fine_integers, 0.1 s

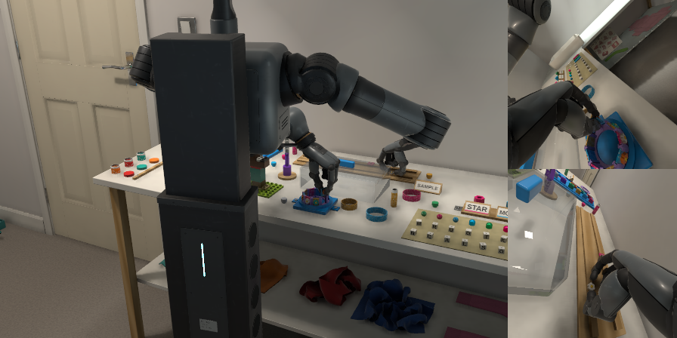R 541 -382 15, 0 1 -100, 64 76 1, 10, tips 18 28 107, 26 65 109, 6 44 75, -13 40 67. L 258 -208 65, 2 -7 -100, 24 97 -6, 0, tips 16 -36 124, 24 -56 125, 6 -45 64, -14 -43 56. Base. Camera -1179 -463 725, 88 29 -38, 30 -95 -3
54148,-38155,1535,10781,29489,114,982,1752,2789,10745,2557,6468,10912,560,4374,7452,-1310,4026,6675,25756,-20830,6509,3730,30923,-1017,0,1627,-3623,12361,2429,-5593,12456,560,-4497,6356,-1354,-4261,5618,0,0,0

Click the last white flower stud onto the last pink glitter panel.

54134,-38161,1567,10775,29485,100,1017,1763,2806,10743,2548,6475,10908,560,4376,7463,-1323,4057,6613,25672,-20788,6104,3735,30924,-1041,0,1902,-4694,12054,2331,-4621,12071,560,-4506,6358,-1341,-4251,5663,5,0,5
